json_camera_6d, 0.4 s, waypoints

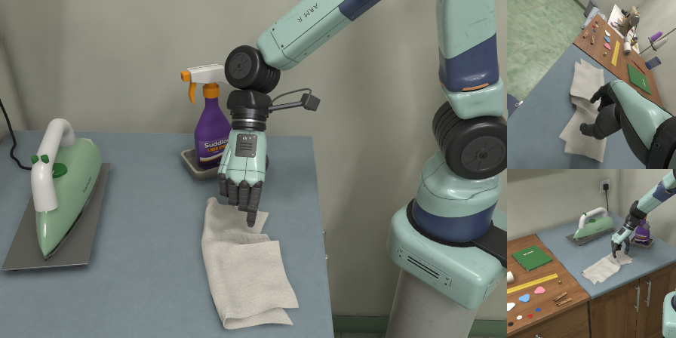R 0 68 903, 0 81 59, -13 58 -80, 31, tips 15 15 125, 15 79 126, 7 43 74, -10 40 66, -21 39 60. Camera 635, 0 -82 -57
{"arm": {"position": [0.000, 0.068, 0.903], "rotation": [0.992, 0.072, -0.104, -0.127, 0.583, -0.803], "gripper": 0.031, "thumb": [0.015, 0.015, 0.125], "index": [0.015, 0.079, 0.126], "middle": [0.007, 0.043, 0.074], "ring": [-0.010, 0.040, 0.066], "little": [-0.021, 0.039, 0.060]}}

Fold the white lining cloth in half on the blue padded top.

{"arm": {"position": [-0.003, 0.066, 0.914], "rotation": [0.914, 0.237, -0.330, -0.406, 0.525, -0.748], "gripper": 0.035, "thumb": [0.015, 0.012, 0.125], "index": [0.015, 0.082, 0.126], "middle": [0.006, 0.043, 0.074], "ring": [-0.010, 0.040, 0.066], "little": [-0.021, 0.039, 0.059]}}
